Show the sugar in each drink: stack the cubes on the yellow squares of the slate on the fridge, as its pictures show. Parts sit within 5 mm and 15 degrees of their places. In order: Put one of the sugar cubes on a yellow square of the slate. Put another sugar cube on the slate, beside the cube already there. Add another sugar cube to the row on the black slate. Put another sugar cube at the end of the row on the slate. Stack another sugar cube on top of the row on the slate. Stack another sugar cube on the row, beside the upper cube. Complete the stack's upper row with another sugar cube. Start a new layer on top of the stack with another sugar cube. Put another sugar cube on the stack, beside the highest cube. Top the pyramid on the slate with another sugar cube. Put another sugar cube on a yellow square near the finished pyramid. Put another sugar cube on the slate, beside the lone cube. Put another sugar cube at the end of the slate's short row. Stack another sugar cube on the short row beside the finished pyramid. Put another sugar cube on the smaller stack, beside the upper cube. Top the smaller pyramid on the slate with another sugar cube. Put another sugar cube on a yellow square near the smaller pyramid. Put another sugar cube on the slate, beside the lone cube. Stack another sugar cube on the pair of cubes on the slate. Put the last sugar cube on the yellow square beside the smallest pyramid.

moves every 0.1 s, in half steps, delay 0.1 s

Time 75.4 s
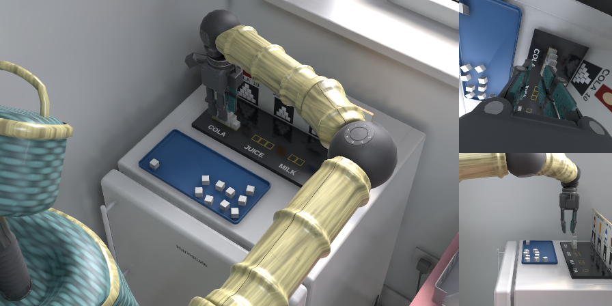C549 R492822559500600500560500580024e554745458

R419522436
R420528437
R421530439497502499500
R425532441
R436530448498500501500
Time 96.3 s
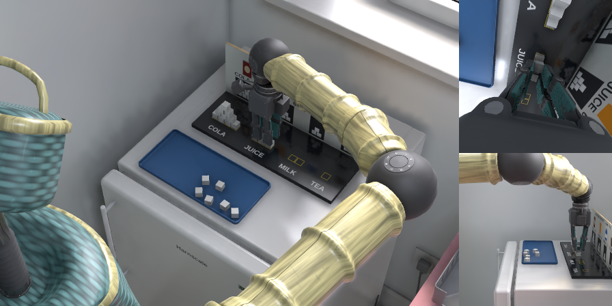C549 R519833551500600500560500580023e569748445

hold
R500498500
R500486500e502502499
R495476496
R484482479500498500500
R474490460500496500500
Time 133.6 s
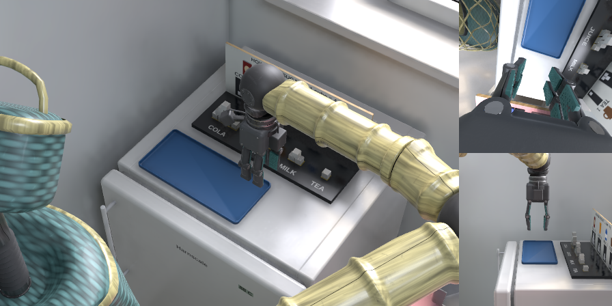C549 R514806502500600500560500580046e588729410

hold
hold
hold
hold
hold
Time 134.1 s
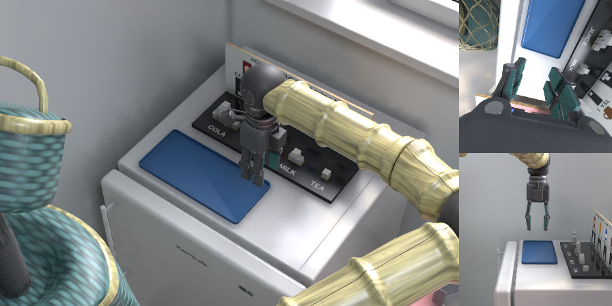C549 R514806503500600500560500580046e588729410

hold
hold
hold
hold
hold
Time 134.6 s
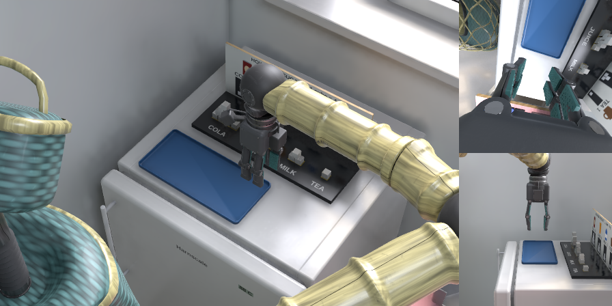C549 R514806503500600500560500580046e588729410

done
